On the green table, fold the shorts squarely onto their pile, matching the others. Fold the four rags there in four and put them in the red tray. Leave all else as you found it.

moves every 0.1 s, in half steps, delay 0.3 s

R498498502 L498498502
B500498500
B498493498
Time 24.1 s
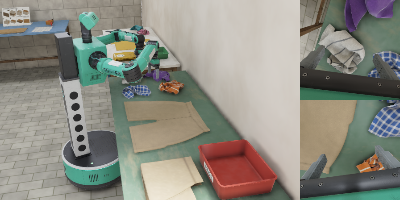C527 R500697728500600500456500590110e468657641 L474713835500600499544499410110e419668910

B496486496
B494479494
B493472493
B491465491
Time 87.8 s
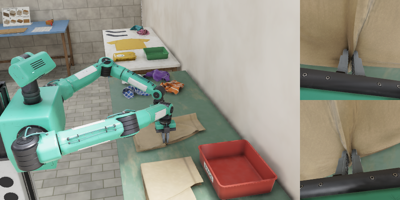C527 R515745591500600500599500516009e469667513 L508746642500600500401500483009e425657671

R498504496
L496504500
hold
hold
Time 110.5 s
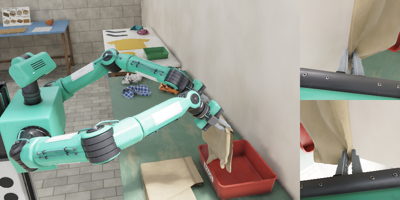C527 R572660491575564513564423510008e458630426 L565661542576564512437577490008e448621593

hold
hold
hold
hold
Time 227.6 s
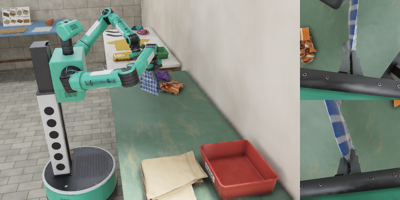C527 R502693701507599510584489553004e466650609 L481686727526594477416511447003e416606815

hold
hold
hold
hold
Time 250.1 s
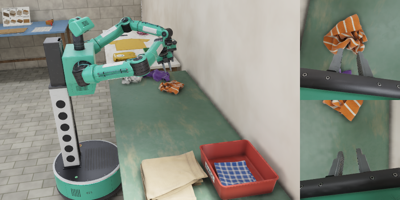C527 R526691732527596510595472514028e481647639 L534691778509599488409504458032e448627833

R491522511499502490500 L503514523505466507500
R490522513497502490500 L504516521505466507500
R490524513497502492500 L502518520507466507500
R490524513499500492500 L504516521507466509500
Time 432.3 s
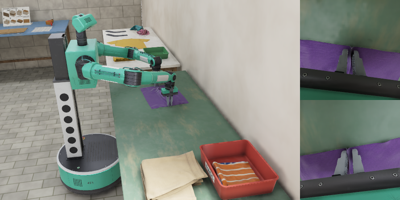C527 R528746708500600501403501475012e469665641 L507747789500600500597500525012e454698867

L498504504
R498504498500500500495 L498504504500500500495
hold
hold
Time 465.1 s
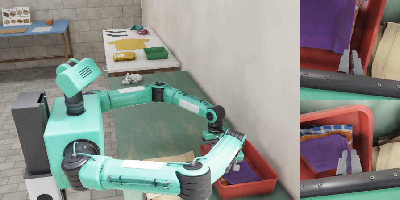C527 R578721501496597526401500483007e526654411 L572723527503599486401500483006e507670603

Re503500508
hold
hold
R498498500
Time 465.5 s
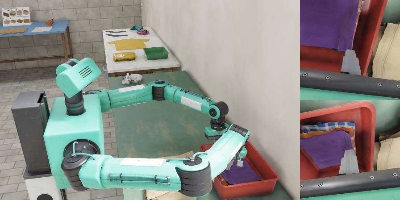C527 R579718501495597526401500483000e527652413 L574720527502599486401500483000e507668602

L498500502
R500502502 L498504502
R500510502 L500510500
R502520502 L502520500
R502526502 L502528498
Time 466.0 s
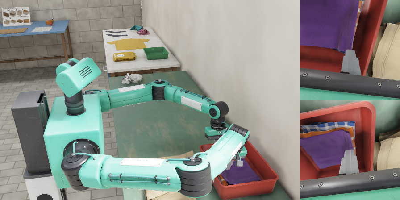C527 R579718501495597526401500483000e527652413 L574720527502599486401500483000e507668602

R502534504 L502534498
R499540506 L502538498
R500542504 L502542500
R500540502 L500542500
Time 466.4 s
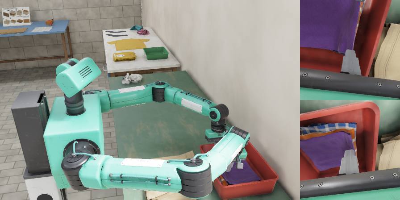C527 R580723501495597526401500483000e528655414 L575725527502599486401500483000e508672601

R498536502 L500536500
R498530502 L498530500
R498524502 L498520500
R498516502 L498514500
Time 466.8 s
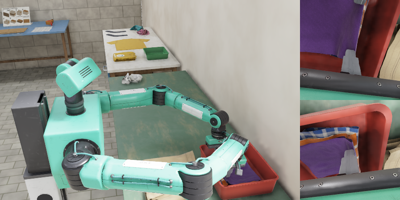C527 R580732502495597526401500483000e528660415 L576734527502599486401500483000e508677600

hold
R498500500 L498502500
hold
hold
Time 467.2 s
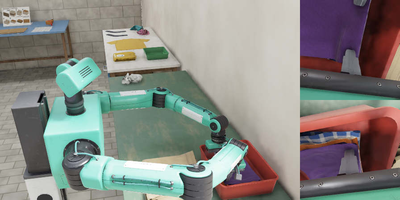C527 R580737502495597526401500483000e529662415 L576738527502599486401500483000e508679600

R498486500 L498486502e502490496
R498472500 L498472502e502480498
R496452500 L496452504
R496438498500500500510 L496438504500500500510
R496424496500500500507 L494424503500500500507
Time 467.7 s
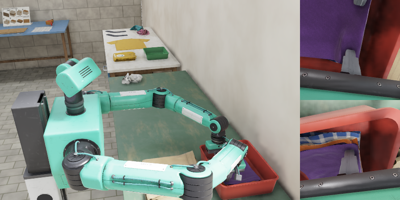C527 R581735502495597526401500483000e529661415 L576736527502599486401500483000e508676600

R496416496500500500508 L492416503
R494420497 L491420505
R492432497 L493430505500500500506
R494448497 L494450503e498472500
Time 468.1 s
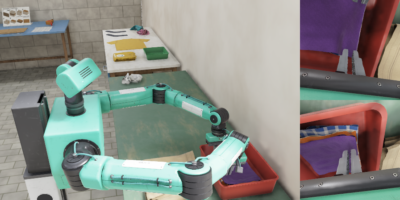C527 R580722501495597526401500483004e527654413 L575724527502599486401500483004e508670601

R496464498 L494466501
R496480500 L496482502
hold
hold
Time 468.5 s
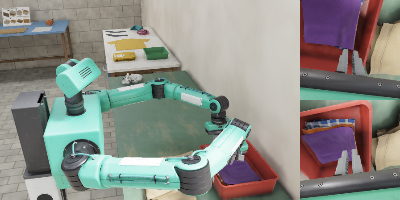C527 R579709501495597526401500483009e526649412 L574710528502599486401500483010e507663602

hold
hold
hold
B500501500
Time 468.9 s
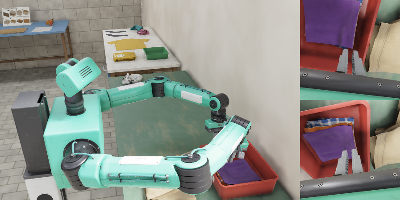C527 R579708501495597526401500483009e526648412 L574710528502599486401500483010e507663602

B500505500
B500511500
B500517500
B500522500
B499527500
B499533500
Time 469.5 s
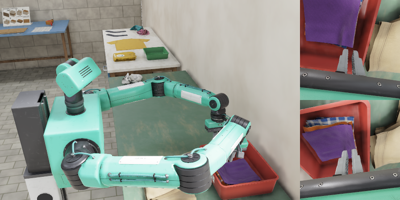C527 R579708503495596526401500483009e525648416 L574710530502599487401500483010e507663606

B499538500
B500543500
B500548500
B499552500
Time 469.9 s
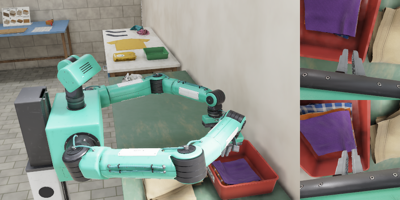C527 R576708517495596526401500483009e523648429 L571710544502599486401500483010e504663619

B499557500
L496496502 B499560500
B499564500
B499567500
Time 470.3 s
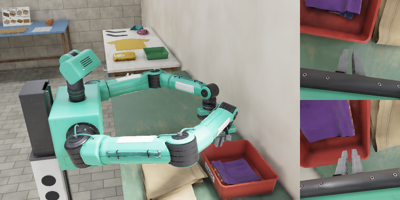C527 R573708536495596526401500483009e519648450 L568710563502599486401500483010e500663640

B499570500
R498498502 B499572500
B499573500
B499576499
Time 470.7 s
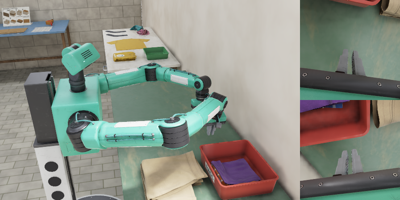C527 R568708562495596526401500483009e514648478 L563710589502599486401500483010e496663668

B499576499
B499576500
B499577501
B499577500
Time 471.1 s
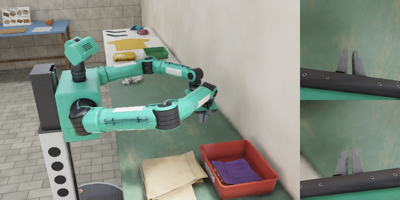C527 R563708593495597526401500483009e509648508 L558710620502599486401500483010e491663698

B499576500
B499575500
B499574500
B499571499
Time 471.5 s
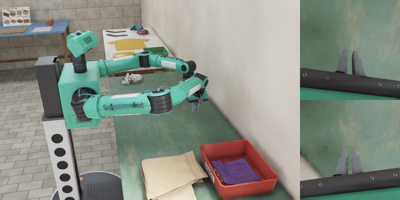C527 R558708625495597526401500483009e503648540 L553710652502599486401500483010e485663730

B499569500
B499566500
B499564500
B499560500
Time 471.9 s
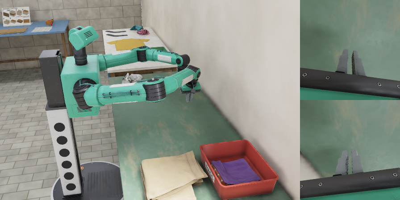C527 R552708655495597526401500483009e498648570 L547710682502599486401500483010e480663760

B499556500
B500551500
B500547500
B499542500
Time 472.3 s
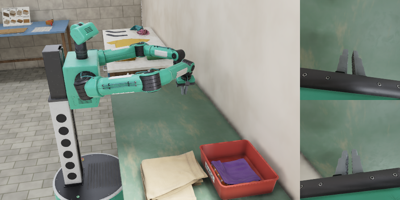C527 R548708681495597526401500483009e494648595 L543710708502599486401500483010e476663785

B499538500
B500533500
B500527500
B499521500
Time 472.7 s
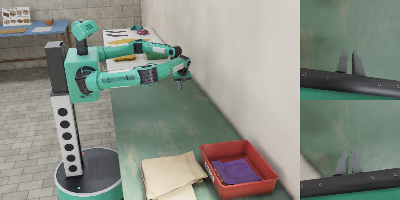C527 R544708702495597526401500483009e491648613 L539710729502599486401500483010e473663803

B499516500
B500510500
hold
hold
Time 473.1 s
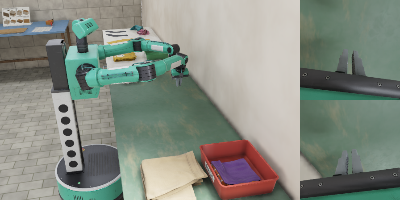C527 R543708711495597526401500483009e489648623 L538710739502599486401500483010e471663813

hold
hold
hold
hold
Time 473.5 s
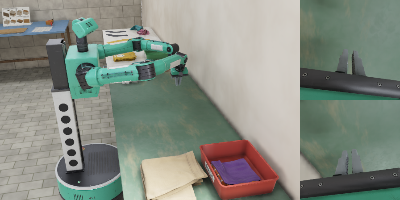C527 R543708712495597526401500483009e489648624 L538710739502599486401500483010e471663814

hold
hold
L489496509500498500500
L479492522502496500503
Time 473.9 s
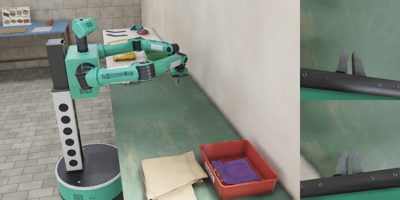C527 R543708712495597526401500483009e489648624 L538710739502599486401500483010e471663814

L468488537502492500500
L456486547502490500500
L445484556502488500500
L438484563504486502505
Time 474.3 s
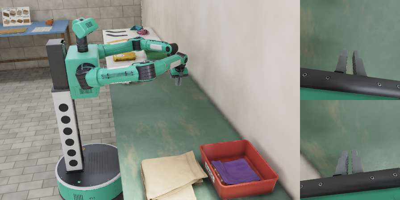C527 R543708712495596526401500483009e489648624 L534709743502599487402500480013e469663819

L434484567504486502500e458488570
L432486565504486502500
L430488562504486502500
L431492560506486503505
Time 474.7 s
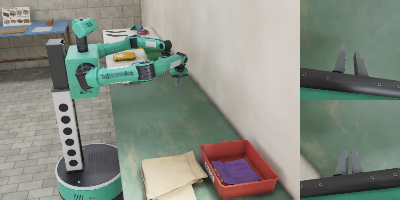C527 R543708712495597526401500483009e489648624 L522706756503599490404500471018e461661833

L431492560506484503500
L429492558504484502500
L427496558504486502500e443498556
L427498556504486502504e442494552
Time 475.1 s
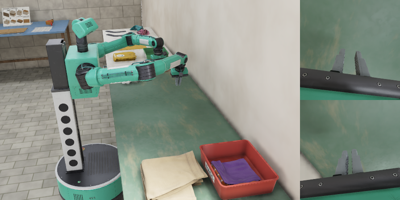C527 R543708712495597526401500483009e489648624 L508704769503600493408500461023e450660847

L425500554504484502500
L421500553502484502500
L419502553502486502500
L417506553502486502503
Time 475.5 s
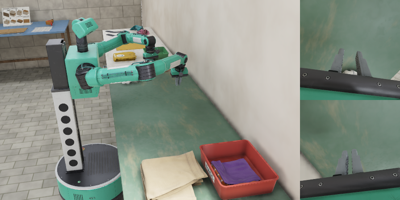C527 R543708712495597526401500483009e489649624 L493704781503600496413500451027e437659859

L416508549502484502500
L416510549504484502500
L418510545504484502500
L420512543502484504504
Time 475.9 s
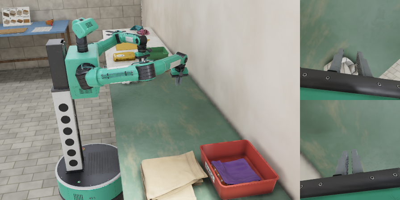C527 R543708712495597526401500483009e489649624 L476705792502600497419500441030e421661869

L421514539502484504500
L423518537502486502500e415506522
L430526534502488500500
L436536529502488500500
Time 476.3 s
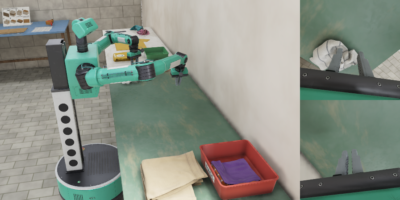C527 R543708712495597526401500483009e489649624 L460708802501600499427500432034e403664876

L445546522502490502500
L454548517500492502500
L466540512500494500500
L477528507500496500500
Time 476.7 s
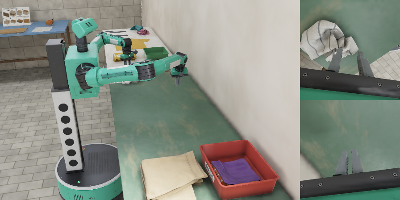C527 R542708712495597526401500483009e489649624 L446715808500600500433500426034e386667879

L488514503
hold
hold
hold
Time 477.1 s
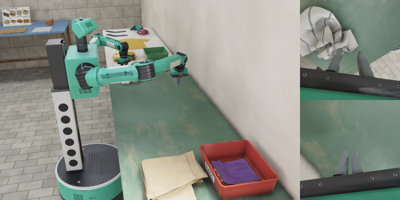C527 R542708712495597526401500483009e489649624 L441722811500600500435500424034e378669879

hold
hold
L498498496
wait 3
L498502498500504500500
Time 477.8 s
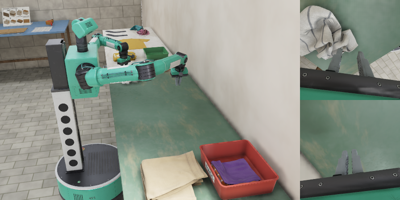C527 R543708712495597526401500483009e489649624 L441722810500600500435500424034e379669879

L498506498500510500500
L496510498500516500500
L496514496500524500500
L495518495500530500500
L495522493500534500500
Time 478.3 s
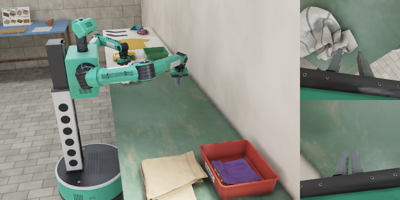C527 R543708712495597526401500483009e489649624 L441723810500600500431500427034e379669879

L495524493500534498500
L495522495500536498500
L495522495500536500500
L495524495500534500497
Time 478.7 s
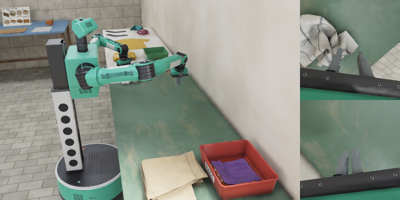C527 R543708712495597526401500483009e489649624 L441728809500600500417499444034e379670879

L496522496500530500497
L496516496500528500500
L496510496500520500500
L496508498500514500500
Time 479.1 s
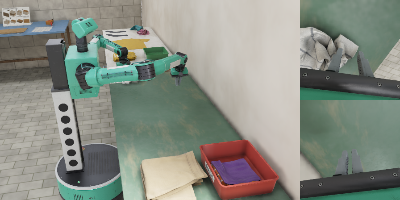C527 R543708712495597526401500483009e489649624 L440733809500600500406500467031e379671879

L496504498
hold
hold
hold
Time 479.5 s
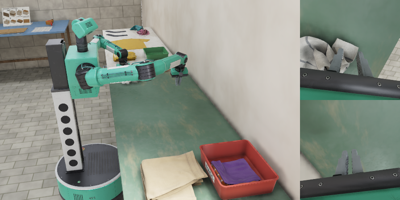C527 R543708712495597526401500483009e489649624 L439736808500600499402499480031e379672879

hold
L498500498
L498504496502502500500
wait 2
L498498498
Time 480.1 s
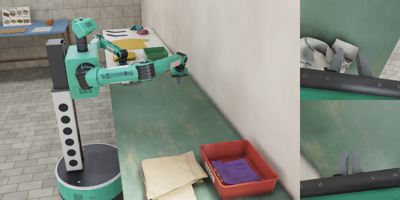C527 R542708712495597526401500483009e489649624 L439736808500600500402500480031e380672879

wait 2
L498498498500500500496
hold
L498498498500500500495
hold
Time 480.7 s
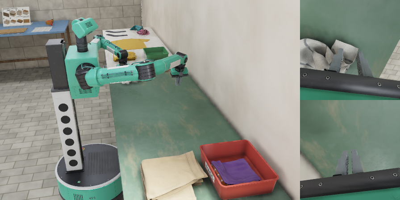C527 R542708712495597526401500483009e489649624 L439737808500600500402500481031e380672879

L498498500500500500495
hold
L500498498500500500496
hold
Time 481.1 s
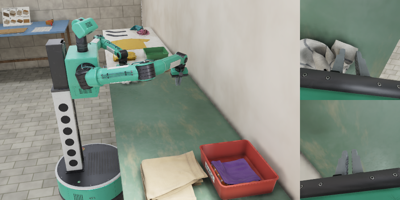C527 R543708712495597526401500483009e489649624 L439737808499600500402499481018e380672879

L498498498500500500496
hold
hold
hold
